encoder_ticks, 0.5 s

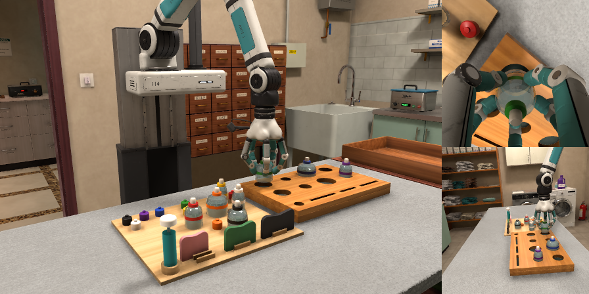R joints -20 44 111 0 24 -62, 510 164 83, 0 0 -100, 14 99 0, 45, tips 0 -30 146, 29 -9 146, 18 25 146, -19 25 146, -29 -9 146. Torso joints 857. Base. Camera 1358 -375 382, -88 42 -23, 43 90 -1
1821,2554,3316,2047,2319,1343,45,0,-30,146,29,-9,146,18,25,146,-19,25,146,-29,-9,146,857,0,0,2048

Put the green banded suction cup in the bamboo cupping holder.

1822,2566,3311,2047,2312,1341,31,0,-16,140,9,-3,137,6,7,136,-6,8,137,-8,-3,137,857,0,0,2048
